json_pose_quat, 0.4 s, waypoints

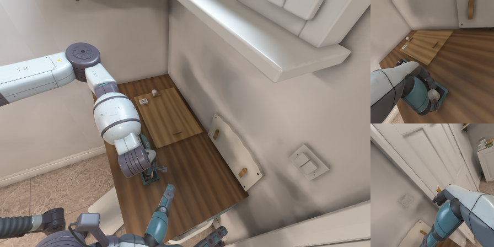R 679 -275 423, 80 46 -40, 46 -88 -10, 119, tips 21 -14 152, 30 130 154, 6 130 155. L 640 4 72, -9 -20 -98, -42 -88 21, 29, tips 21 -33 153, 34 -82 155, 9 -82 155. Base. Camera 590 -336 855, 32 54 -78, 91 -41 9
{"right": {"position": [0.679, -0.275, 0.423], "rotation": [0.170, -0.819, -0.171, -0.521], "gripper": 0.119, "thumb": [0.021, -0.014, 0.152], "index": [0.030, 0.130, 0.154], "middle": [0.006, 0.130, 0.155]}, "left": {"position": [0.640, 0.004, 0.072], "rotation": [0.106, 0.970, -0.219, -0.022], "gripper": 0.029, "thumb": [0.021, -0.033, 0.153], "index": [0.034, -0.082, 0.155], "middle": [0.009, -0.082, 0.155]}, "base": [0.000, 0.000, 0.000]}

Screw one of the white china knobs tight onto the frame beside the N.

{"right": {"position": [0.679, -0.274, 0.423], "rotation": [0.170, -0.818, -0.172, -0.522]}, "left": {"position": [0.640, 0.005, 0.072], "rotation": [0.098, 0.979, -0.179, -0.020], "gripper": 0.010, "thumb": [0.023, -0.047, 0.150], "index": [0.033, -0.074, 0.153], "middle": [0.009, -0.074, 0.152]}}
